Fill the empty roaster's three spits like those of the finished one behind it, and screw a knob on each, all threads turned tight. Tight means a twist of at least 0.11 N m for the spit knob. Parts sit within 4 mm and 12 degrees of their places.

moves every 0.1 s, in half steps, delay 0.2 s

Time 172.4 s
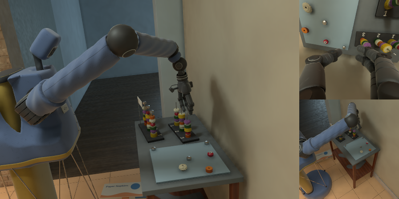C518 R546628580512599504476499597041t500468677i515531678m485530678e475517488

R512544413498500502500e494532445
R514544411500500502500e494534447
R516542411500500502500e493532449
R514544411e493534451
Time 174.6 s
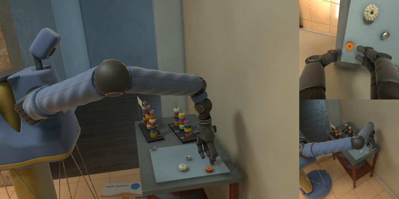C518 R558663512507600502476500597041t500468677i515531678m485530678e467541449

R498548502t500505500i500496500m500496500e515558493
R498536502t500513500i500488500m500488500e510546495
R498522502t500513500i500488500m500488500
R498508502t500502499i500498499m500498499
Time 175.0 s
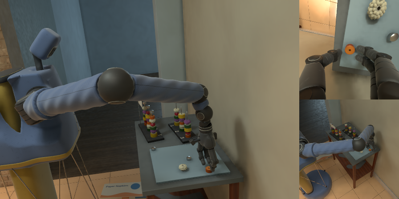C518 R558673512506600502476500597039t500469677i515530678m485530678e470550448

Rt500504498i500498499m500498499
Rt500508497i500496498m500495498
R498500502t500508497i500494498
Rt500509497i500493498m500493498
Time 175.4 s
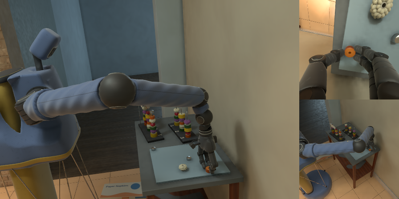C518 R558676512507600502476500597025t500476677i515523678m485523678e470552448

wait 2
R496474504
R495448510
R492426532
R488420557e508462529
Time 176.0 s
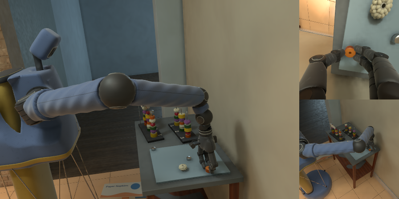C518 R558674512507600502476500597023t500477676i515523678m485522678e470551448

R486428579e517464543
R484440591e521470550
R483446595e522474554
R484444593e520474554
